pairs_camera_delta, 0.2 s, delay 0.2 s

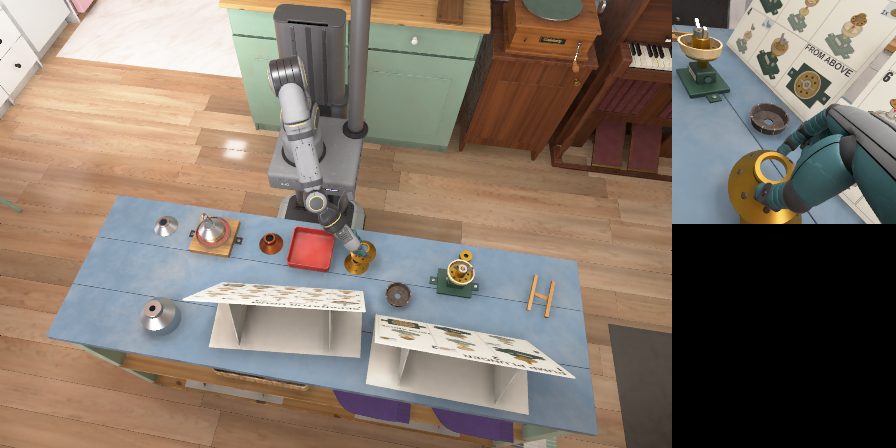R 78 69 1244, 45 30 84, 36 80 -48, 20, tips 13 16 104, 13 61 105, 5 37 57. Base. Camera 1203, -1 -51 -86

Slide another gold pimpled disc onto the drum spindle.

position x=-115 y=-36 z=-37 rotation rx=+0.5 ry=+4.6 rz=+8.5 grip=-15 thumb thumb_x=+0 thumb_y=+7 thumb_z=-1 index index_x=+1 index_y=-7 index_z=-1 middle middle_x=+0 middle_y=+0 middle_z=-2 | base forward=+0 left=+0 turn_left=+0.0
